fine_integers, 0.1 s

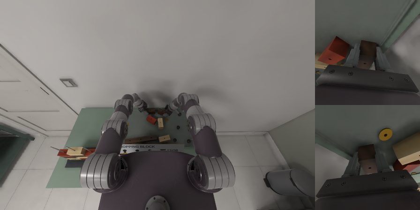R 569 -76 35, 15 34 -93, -91 41 0, 40. L 590 100 35, 3 -38 -93, 100 9 -1, 40. Base. Head 0 54. Camera 18 0 940, 58 0 -81, 0 -100 0
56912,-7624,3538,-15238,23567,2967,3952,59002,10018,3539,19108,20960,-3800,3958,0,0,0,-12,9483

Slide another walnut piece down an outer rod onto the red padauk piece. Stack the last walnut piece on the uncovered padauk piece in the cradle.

56947,-7559,6399,-15259,23579,2970,2961,58900,10128,6330,19061,21011,-3806,2960,1,1,0,7,9485
